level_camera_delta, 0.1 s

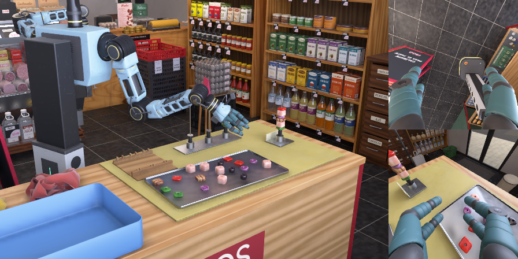R 194 608 1696, 80 59 -8, -9 0 -100, 39, tips 19 -28 131, 19 28 131, -19 27 131, -19 -28 131. L -593 448 2452, 0 100 0, 84 0 -55, 112, tips 19 66 131, 19 -66 131, -19 -66 131, -19 66 131. Base. Camera 751, 0 34 94, 100 0 0

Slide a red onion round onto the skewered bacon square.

R529541459501483495501i500500500m500500500r500500500 L500500500 B500500500
